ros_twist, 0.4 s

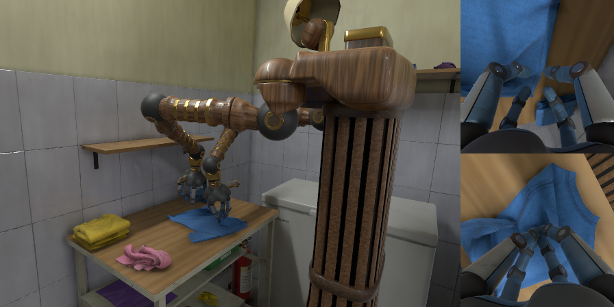R 488 -22 55, 0 -29 -96, -14 95 -29, 0, tips 0 -6 181, 13 1 180, -2 12 182, -14 4 182. L 700 -37 90, 24 -13 -96, 69 72 8, 42, tips 0 31 179, 30 0 179, 0 -31 179, -30 0 179. Base. Camera -274 994 592, 57 -80 -17, -81 -58 3

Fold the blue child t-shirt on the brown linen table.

right_twist: {linear: {x: -0.001, y: 0.005, z: -0.011}, angular: {x: -0.02, y: -0.01, z: -0.04}}
right_gripper: {position: 0.000}
right_thumb: {thumb_x: 0.000, thumb_y: 0.000, thumb_z: 0.000}
right_index: {index_x: 0.000, index_y: 0.000, index_z: 0.000}
right_middle: {middle_x: 0.000, middle_y: 0.000, middle_z: 0.000}
right_ring: {ring_x: 0.000, ring_y: 0.000, ring_z: 0.000}
left_twist: {linear: {x: 0.000, y: 0.000, z: 0.000}, angular: {x: 0.00, y: 0.00, z: 0.00}}
left_gripper: {position: 0.042}
left_thumb: {thumb_x: 0.000, thumb_y: 0.000, thumb_z: 0.000}
left_index: {index_x: 0.000, index_y: 0.000, index_z: 0.000}
left_middle: {middle_x: 0.000, middle_y: 0.000, middle_z: 0.000}
left_ring: {ring_x: 0.000, ring_y: 0.000, ring_z: 0.000}
cmd_vel: {linear: {x: 0.000, y: 0.000}, angular: {z: 0.000}}
